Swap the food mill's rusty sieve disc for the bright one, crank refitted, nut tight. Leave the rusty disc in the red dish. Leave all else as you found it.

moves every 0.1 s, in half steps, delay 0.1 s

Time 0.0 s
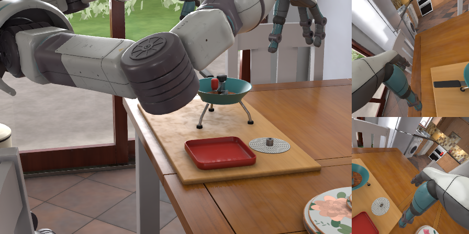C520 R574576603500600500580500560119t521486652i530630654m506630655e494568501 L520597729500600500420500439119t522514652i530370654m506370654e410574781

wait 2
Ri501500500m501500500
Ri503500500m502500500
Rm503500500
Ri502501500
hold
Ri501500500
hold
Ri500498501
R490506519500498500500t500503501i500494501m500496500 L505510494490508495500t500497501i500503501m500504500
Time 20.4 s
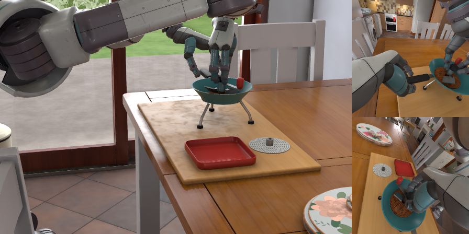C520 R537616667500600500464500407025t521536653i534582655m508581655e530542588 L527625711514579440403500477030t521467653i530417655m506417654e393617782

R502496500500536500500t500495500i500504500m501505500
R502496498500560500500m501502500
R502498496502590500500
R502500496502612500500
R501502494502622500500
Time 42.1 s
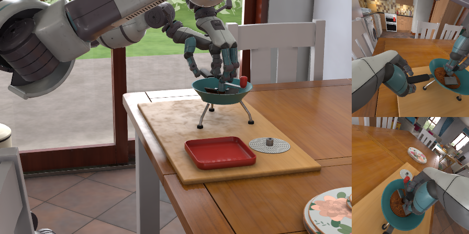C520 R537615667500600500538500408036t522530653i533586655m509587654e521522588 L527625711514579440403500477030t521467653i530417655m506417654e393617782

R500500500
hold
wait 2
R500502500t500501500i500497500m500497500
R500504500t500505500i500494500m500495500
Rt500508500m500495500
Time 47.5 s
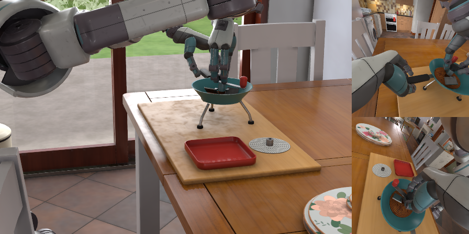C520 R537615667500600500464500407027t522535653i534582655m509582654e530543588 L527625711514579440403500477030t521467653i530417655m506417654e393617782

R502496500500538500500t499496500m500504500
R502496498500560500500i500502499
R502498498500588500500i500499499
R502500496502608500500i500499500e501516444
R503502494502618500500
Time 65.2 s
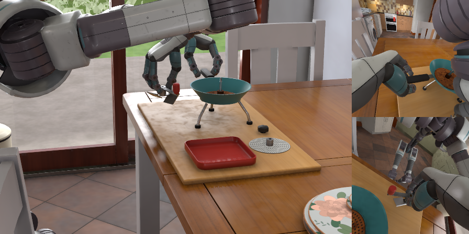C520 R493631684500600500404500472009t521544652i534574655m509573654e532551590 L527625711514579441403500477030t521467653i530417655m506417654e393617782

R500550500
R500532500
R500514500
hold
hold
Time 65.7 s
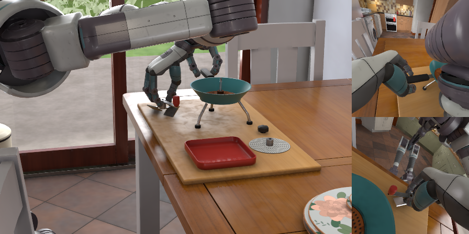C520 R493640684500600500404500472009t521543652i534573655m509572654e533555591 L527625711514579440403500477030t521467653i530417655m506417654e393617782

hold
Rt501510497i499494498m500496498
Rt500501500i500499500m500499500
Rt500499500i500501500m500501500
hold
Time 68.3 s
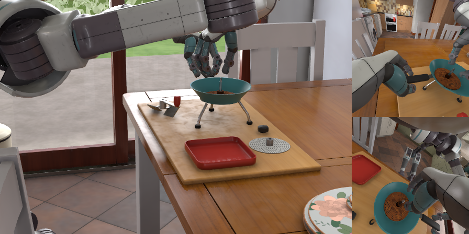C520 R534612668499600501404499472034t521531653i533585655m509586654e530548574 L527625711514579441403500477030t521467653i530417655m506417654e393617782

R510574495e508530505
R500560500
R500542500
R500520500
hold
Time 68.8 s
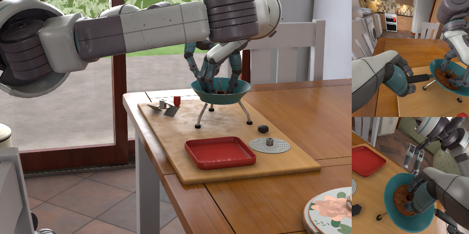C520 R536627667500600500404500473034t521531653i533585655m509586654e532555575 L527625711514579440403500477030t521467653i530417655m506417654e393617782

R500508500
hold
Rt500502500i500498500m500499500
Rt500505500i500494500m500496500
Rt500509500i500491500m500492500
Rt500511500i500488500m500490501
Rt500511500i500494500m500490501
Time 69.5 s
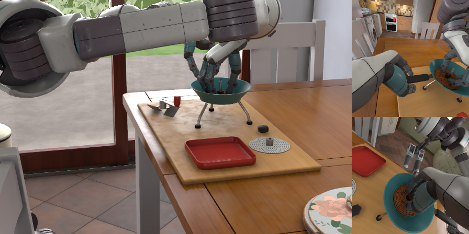C520 R536627667500600500404500473027t521534654i534581655m509581654e532555575 L527625711514579440403500477030t521467653i530417655m506417654e393617782

R500510500t500507500i500495500m500496500
Rt500503499i500497499
Rt501510497i499493498m500495498
R502510500t502518494i498490497m500492496
Rt502523492i498488496m499489495
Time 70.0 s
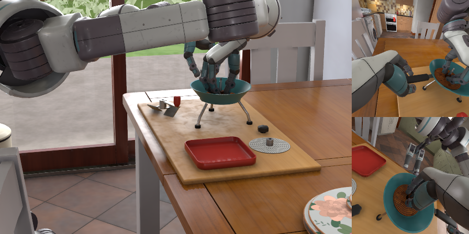C520 R536627667501600500404501473012t521541654i534573655m509573655e532555575 L527625711514579440403500477030t521467653i530417655m506417654e393617782

R502506500
R502494500t502523492i498487496m499490496
R502476500
R500448500m500491496
R498428500t502520493i497489496
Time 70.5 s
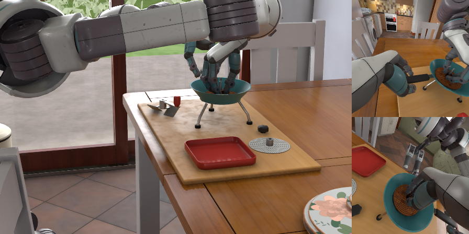C520 R537625667500600500404500473007t522544653i535571655m508571654e532554575 L527625711514579440403500477030t521467653i530417655m506417654e393617782

R498424500t501514496i497492497m500494498
R500432500t501510497i498494498m500496498
R500458500t501511497
Rt501512496i498493497
Rm500495498
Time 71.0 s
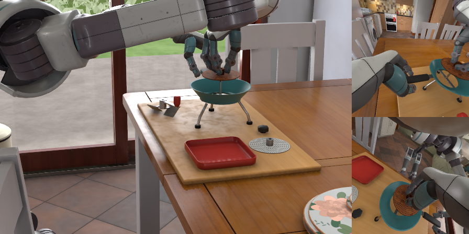C520 R536609667500600500404500473008t522543653i535572655m508571654e530547574 L527625711514579440403500477030t521467653i530417655m506417654e393617782

Rt500512496
Rt500515495i498491497m500493497
Rt501519493i498489496m500492496
R499500488t501520493
R499500468
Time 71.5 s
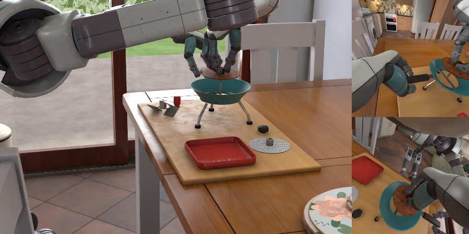C520 R536609667500600500404500473007t522544653i535572655m508571654e530547574 L527625711514579440403500477030t521467653i530417655m506417654e393617782

R497500440i497489496m500491496
R493500415
R493498399e481520402
R492498391e477526400
R492500389
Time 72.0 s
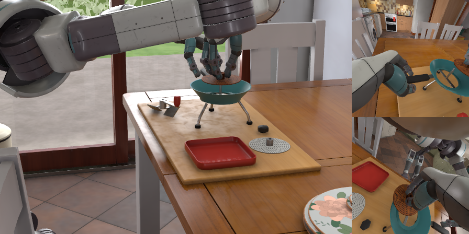C520 R535609651500600500404500473007t523544653i535572655m509571654e527549559 L527625711514579440403500478030t521467653i530417655m506417654e393617782

R492500389
R494498389
R494500389
R492500389t500519493
R492500389
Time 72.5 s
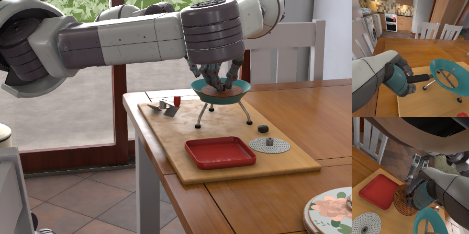C520 R533609623500600501404501473007t523544653i535572655m509571654e518557533 L527625711514579440403500477030t521467653i530417655m506417654e393617782

R493514395
R494542409
R497572438
R499592470
R501594492
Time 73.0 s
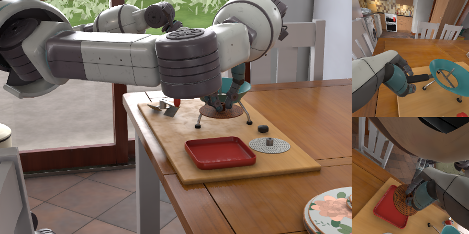C520 R531617599500600501404500473007t523544653i535572655m509571654e506567514 L527625711514579440403500477030t521467653i530417655m506417654e393617782

R500582500
R500554500e502514500
R500524500
hold
hold
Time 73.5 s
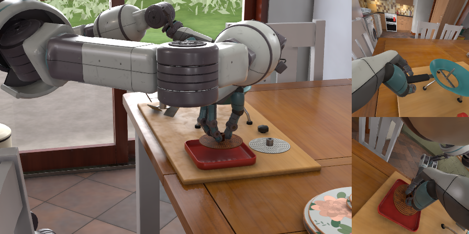C520 R531634598500600500404500473007t523544653i535572655m509571654e506571513 L527625711514579440403500477030t521467653i530417655m506417654e393618782

hold
R496516502
R494532501
R494546501
R498546502
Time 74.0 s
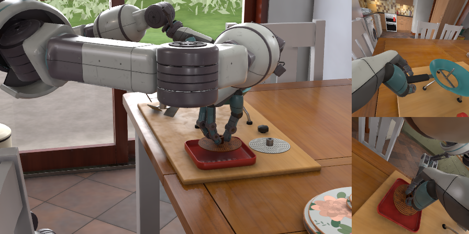C520 R530637598500600500404500473007t523544653i535572655m509571654e506572513 L527625711514579440403500477030t521467653i530417655m506417654e393618782

R498538502
R500526500
R500512500
hold
R500508500t499520493
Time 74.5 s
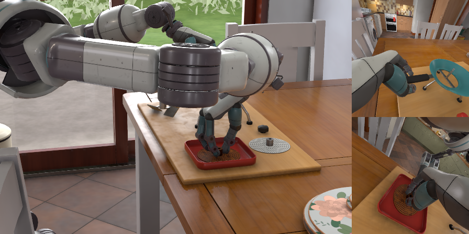C520 R530644599500600500404500472007t522544653i535572655m509571654e507572514 L527625711514579440403500477030t521467653i530417655m506417654e393617782

hold
Rt499516495i498492498m500493497
R500506500t500505498i499497499m500498499
Rt501500500i500501500m500501500
Rt500499500
Ri500501500m500501500
Rt500499500i500502500m500501500
Rt500497500i500504500m500503500
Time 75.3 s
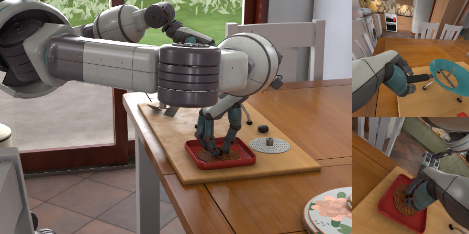C520 R530644599500600500404500472010t522542653i535573654m509573654e507572514 L527625711514579440403500477030t521467653i530417655m506417654e393618782

Rt500492500i500510500m500508500
R502502498t500487500i500514500m500513500
R502490500t500482500i500518500m500512500
R508476503t500480500i498518499m500510500
R525460512t500488500i499510500m500509500
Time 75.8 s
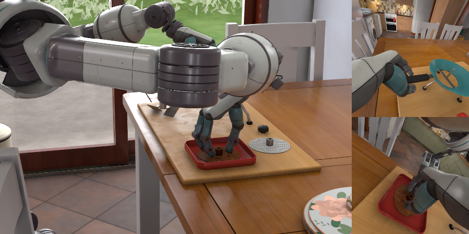C520 R530644599500600500404500473036t522530653i534587654m509586654e507572514 L527625711514579440403500477030t521467653i530417655m506417654e393618782

R546454524t499495501m500508501e525484530
R569462536t500500501i501499501m500505500
R585480544m500502500
R594492546
R594496548t500501500
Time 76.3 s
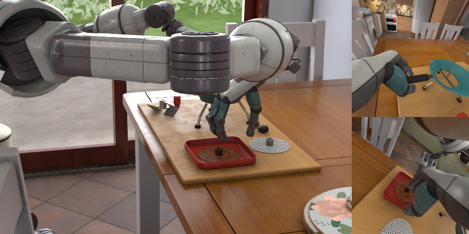C520 R543635605499600500404500473057t522519653i534597654m509596654e514567523 L527625711514579441403500477030t521467653i530417655m506417654e393617782

R590500546
R581506541
R560518529
R539526517
R517520508e509512515
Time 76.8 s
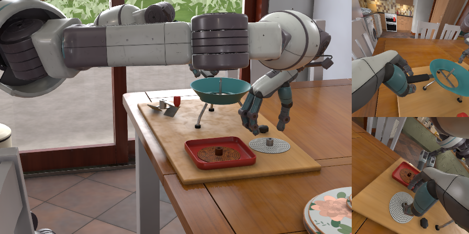C520 R564636615499600500404499473056t522519653i534596654m509596654e524562543 L527625711514579441403500477030t521467653i530417655m506417654e393617782

R506508503e502508502
hold
hold
R500510502t500502500i500498500m500499500
R500520504t500505500i500495500m500495500
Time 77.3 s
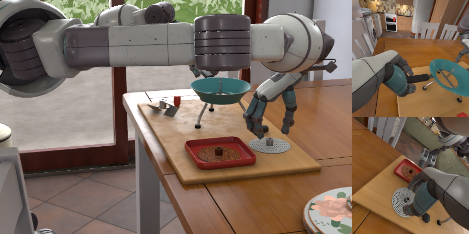C520 R566639616500600500404500473056t522519653i534596654m509596654e525564544 L527625711514579440403500477030t521467653i530417655m506417654e393617782

R500528502t500509500i500492500m500492500
R500526502t500510500i500490500m500490500
R500522502t500511500i500489500m500489500
R500516502t500511500i500489500m500489500
Rt499511500i500489500m500489500
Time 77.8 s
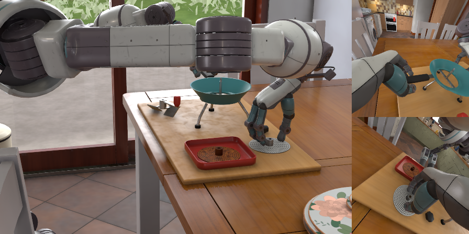C520 R566644617500600500404500473033t522531654i534584655m509585654e526565546 L527625711514579440403500477030t521467653i530417655m506417654e393617782

Rt499510500i500495500m500495500
Rt500504500i499495500m500495500
Rt500502500i499499500m500499500
Rt501508497i499495498m500496498
Rt502517494i499492497m500493497
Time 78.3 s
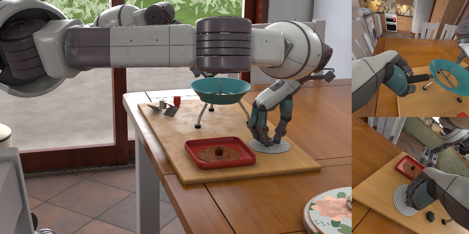C520 R566645617500600500404500473013t521541654i534574655m509574655e526565546 L527625711514579440403500477030t521467653i530417655m506417654e393617782

Rt503523491i498489496m499490495
R500498500t501514495i499492497m499494497
R500486500t501512496m500495498
R500472500
R500454500t502512496i498493498
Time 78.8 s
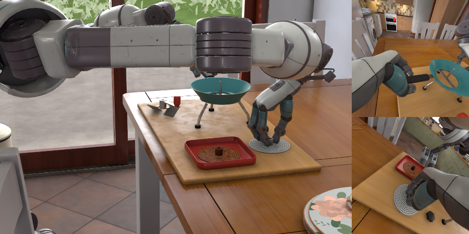C520 R566645617500600500404500473007t521545652i534573654m508573653e526565546 L527625711514579440403500477030t521467653i530417655m506417654e393617782

R498444500
R500460500t503515495i498492497m499494497
R500484500t503517494i498490497m499493497
Rt503519493i498489496m500492496
hold
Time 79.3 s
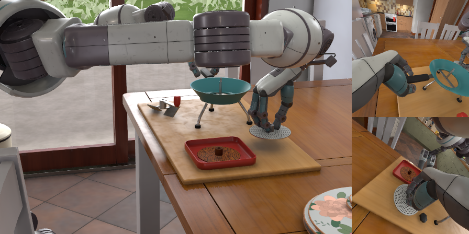C520 R566635617500600500404500473007t521545652i534573654m508572653e525562545 L527625711514579440403500477030t521467653i530417655m506417654e393617782

hold
hold
R500470500
R500440500
R498408502e490444501
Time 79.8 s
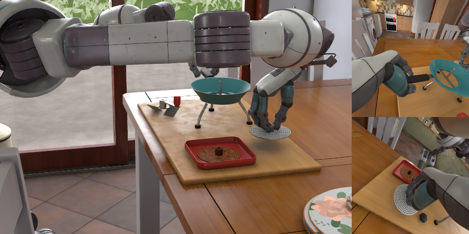C520 R566634617500600500404500473007t521545652i534573654m509573653e525561545 L527625711514579440403500477030t521467653i530417655m506417654e393617782

R493400507e487428507
R481406532e494440520
R465428559
R451458582
R446480594
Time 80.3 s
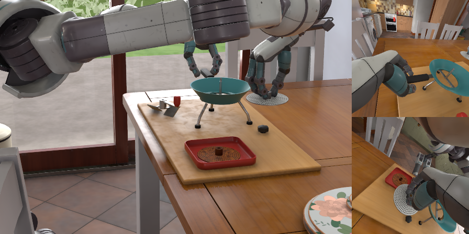C520 R563612623500600500404500473007t521545652i534573654m509573653e523549548 L527625711514579440403500477030t521467653i530417655m506417654e393617782

R441494597
R441498599
R439500599
R441500597
R444502593
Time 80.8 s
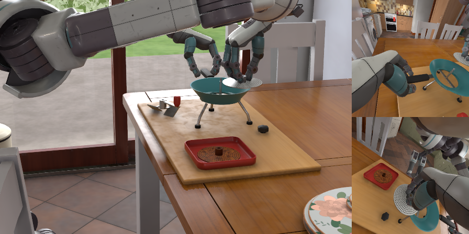C520 R548609647500600499404500473007t521545652i534573654m509573653e526543562 L527625711514579440403500478030t521467653i530417655m506417654e393617782

R448502586e513504557
R460508565e512514543
R474516542
R488514521
hold
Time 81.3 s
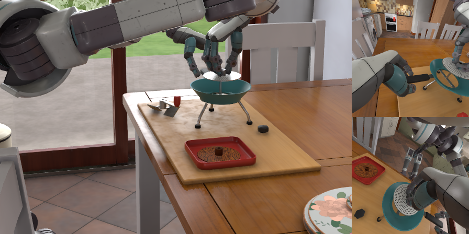C520 R537611666500600499404500472007t521545652i534573654m509573653e529542575 L527625711514579440403500477030t521467653i530417655m506417654e393617782

hold
hold
R502502500
R502504500
R500508500
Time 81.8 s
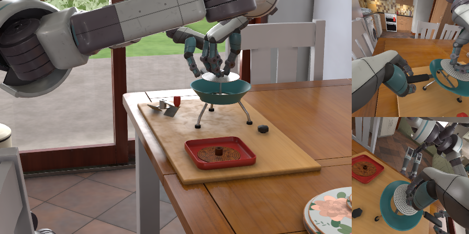C520 R536611667500600500404500473007t521545652i534573654m509573653e529543576 L527625711514579440403500477030t521467653i530417655m506417654e393617782

R500508500
R500510500t504518494i497489496
R500508500
R500506500
hold
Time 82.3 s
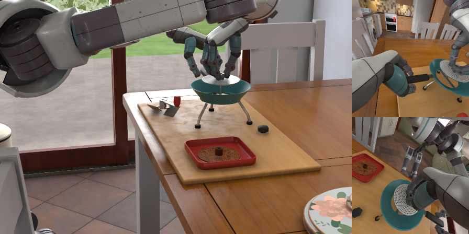C520 R536614667500600500404500473007t521545652i534573654m509573653e529543576 L527625711514579440403500477030t521467653i530417655m506417654e393617782

hold
hold
R500512500
R500524500
R500538500
R500542500
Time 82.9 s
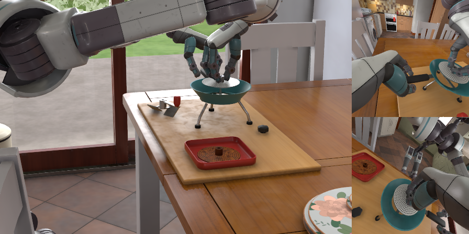C520 R537616667500600500404500473007t521545652i534573654m509573653e530544576 L527625711514579440403500477030t521467653i530417655m506417654e393617782

R500544500
R500540500
R500532500
R500522500
R500510500
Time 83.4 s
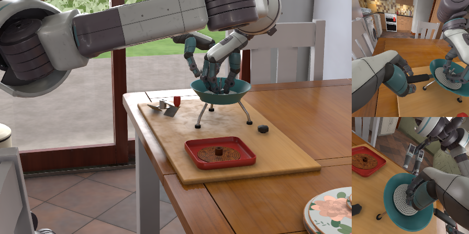C520 R537627667500600500404500473007t521545652i534573654m509573653e531548577 L527625711514579440403500477030t521467653i530417655m506417654e393617782

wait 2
Rt503514495i498491497m499494498
R500506500t501505499i499497499m500498499
Rt500499500i500501500m500501500
hold
Rt500499500i500501500m500501500
Rt500499500i500501500m500501500
Rt500497500i500504500m500503500
R500504500t500491500i500508500m500508500
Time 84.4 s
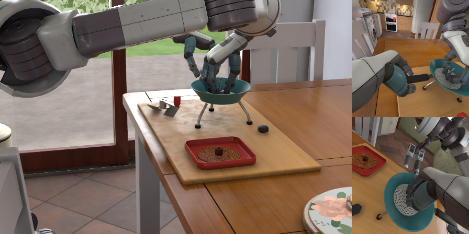C520 R537627667500600500404500473010t521543652i534574654m509574653e531548577 L527625711514579440403500477030t521467653i530417655m506417654e393617782

R500488500t501485501i500514501m500512501
R500466500t501480501i499518501m500512501
R496434502t500485500i499513500m500511500
R486416505t500490500i500509500m500510500
R452424518i501503500
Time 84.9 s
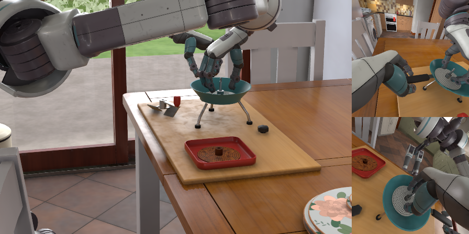C520 R536621667500600500404500473047t522524653i533593655m509590654e530546576 L527625711514579440403500477030t521467653i530417655m506417654e393617782

R417448531
R396474539
R390492542
R388500542t500501500
R388506540e505506533
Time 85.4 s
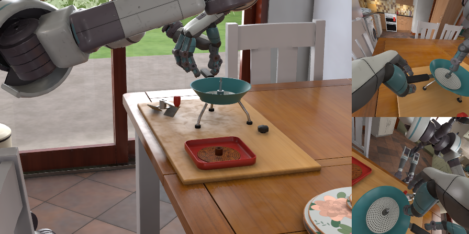C520 R517609675501600500404501473057t522519653i534596655m509596654e528538579 L527625711514579440403500478030t521467653i530417655m506417654e393617782

R394522539e513530533
R409548534e513532537
R444578523e513538531
R475596510e514544519
R494592501e513544513
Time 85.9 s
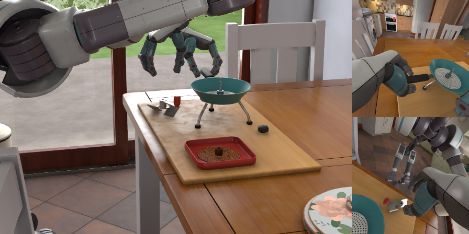C520 R493617683501600499404501472056t522520653i534596655m509596654e530542588 L527625711514579440403500478030t521467653i530417655m506417654e393617782

R500570498
R500538500
hold
hold
hold
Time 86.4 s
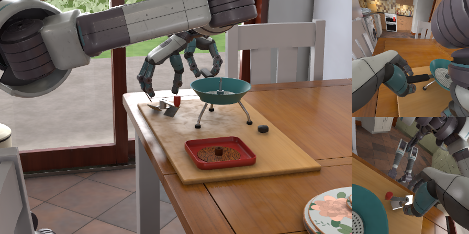C520 R493632684500600500404500473056t522520653i534596655m509596654e532549591 L527625711514579440403500477030t521467653i530417655m506417654e393617782

R502512500t500501500i500498500m500499500
R504524500t500505500i500495500m500495500
R502534500t500508500i500492500m500492500
R502534500t500510500i500490500m500490500
R502528500t500510500i500489500m500490500
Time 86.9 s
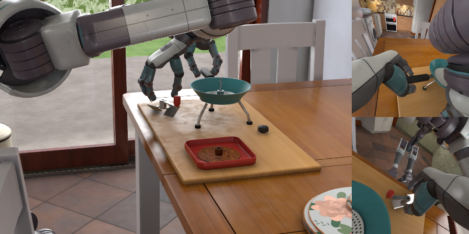C520 R493635684500600500404500473046t522524653i534591655m509591654e532551591 L527625711514579440403500477030t521467653i530417655m506417654e393617782

R500520500t500509500i500489500m500489500
R500512500t500509500i500489500m500489500
Rt500509500i499495500m500490500
Rt500509500i499495500m500496500
Rt500504500i500496500
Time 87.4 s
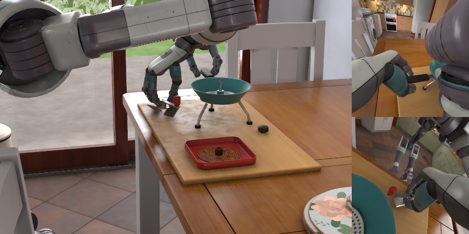C520 R493640684500600500404500473016t521538653i534575655m509574655e533553592 L527625711514579440403500477030t521467653i530417655m506417654e393617782

Rt500501500i500499500m500499500
Rt501509497i499496498m500495498
Rt502517494i498493497m499491496
R500498500
R500486500t502515495i499492497
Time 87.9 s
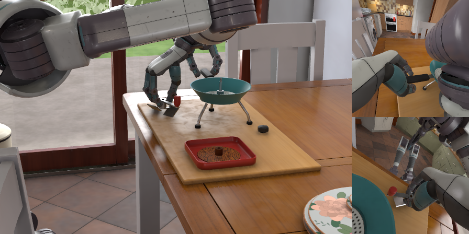C520 R493640684500600500404500473011t521542653i533574654m509572654e533553592 L527625711514579440403500477030t521467653i530417655m506417654e393617782

R500470500t501515496
R498452500i499491497
R498444500
R500460500t501517494i498491497m500492496
Rt502519493i498490497m500490496
